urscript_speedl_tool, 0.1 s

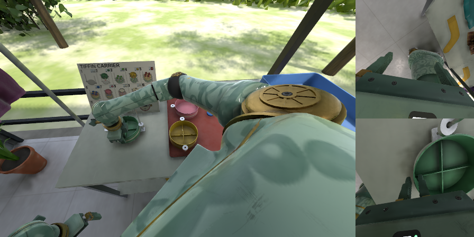R -274 534 290, -4 100 0, -18 0 98, 18. L -356 615 -59, 0 100 0, 65 0 76, 110. Base. Head -50 52. Camera 1384, 0 78 62, 100 0 0

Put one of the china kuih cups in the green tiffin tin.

speedl(in_tool([0.006, 0.003, -0.114, 0.00, 0.00, 0.00]), a=5) # right
rq_move(213) # right
speedl(in_tool([0.000, 0.000, 0.000, 0.00, 0.00, 0.00]), a=5) # left
rq_move(0) # left
set_base([0.000, 0.000, 0.00])
set_head([0.00, 0.00])
